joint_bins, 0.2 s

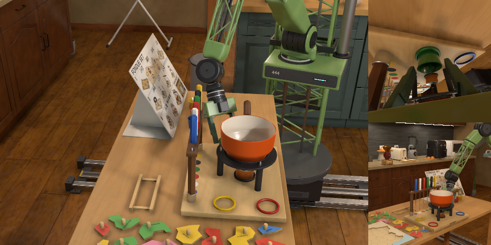R joints 12 43 109 74 30 53, 892 -64 61, 37 41 -83, -74 67 0, 68. Torso joints 561. Base. Camera 2196 350 885, -80 -35 -49, -40 92 0

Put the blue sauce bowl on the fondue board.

131 123 129 112 128 141 183 128 128 128 128
